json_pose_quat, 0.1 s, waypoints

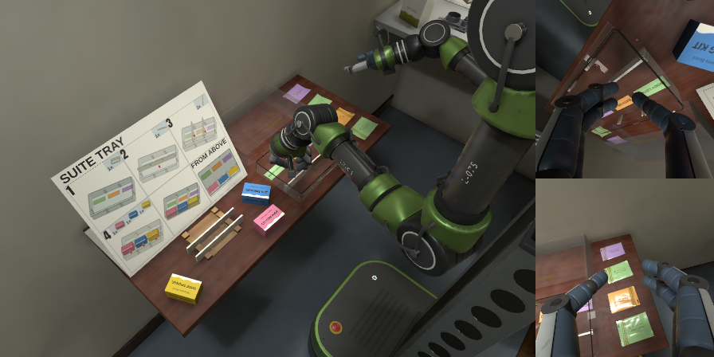R 503 -240 201, 75 -13 -64, -17 -99 0, 44, tips 0 -31 145, 12 30 147, -12 30 147. L 449 103 90, 6 -33 -94, 76 63 -17, 17, tips 0 18 146, 12 -16 146, -12 -16 147. Base. Camera 56 664 895, 40 -47 -79, -74 -67 2
{"right": {"position": [0.503, -0.240, 0.201], "rotation": [0.036, 0.904, -0.077, 0.420], "gripper": 0.044, "thumb": [0.000, -0.031, 0.145], "index": [0.012, 0.030, 0.147], "middle": [-0.012, 0.030, 0.147]}, "left": {"position": [0.449, 0.103, 0.090], "rotation": [0.098, 0.406, 0.897, -0.141], "gripper": 0.017, "thumb": [0.000, 0.018, 0.146], "index": [0.012, -0.016, 0.146], "middle": [-0.012, -0.016, 0.147]}, "base": [0.000, 0.000, 0.000]}

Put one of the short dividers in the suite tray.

{"right": {"position": [0.502, -0.241, 0.201], "gripper": 0.043}, "left": {"position": [0.453, 0.114, 0.095], "rotation": [0.182, 0.222, 0.936, -0.204], "middle": [-0.012, -0.017, 0.146]}}
